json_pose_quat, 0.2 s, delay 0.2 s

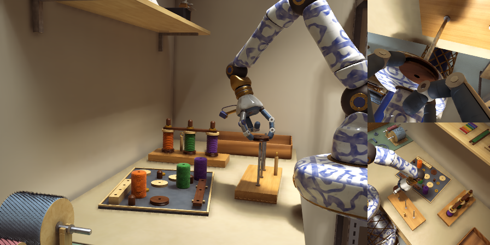R 343 -98 970, -38 36 -85, -51 -85 -13, 49, tips 0 -42 140, -18 -10 99, -28 19 147. Base. Camera 258 1121 1189, 27 -95 -14, -96 -27 2
{"arm": {"position": [0.343, -0.098, 0.970], "rotation": [0.131, -0.932, 0.241, 0.236], "gripper": 0.049, "thumb": [0.000, -0.042, 0.140], "index": [-0.018, -0.010, 0.099], "middle": [-0.028, 0.019, 0.147]}, "base": [0.000, 0.000, 0.000]}

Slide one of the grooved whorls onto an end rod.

{"arm": {"position": [0.342, -0.098, 0.957], "rotation": [0.135, -0.932, 0.242, 0.234], "gripper": 0.034, "thumb": [0.000, -0.038, 0.139], "middle": [-0.024, 0.013, 0.145]}}
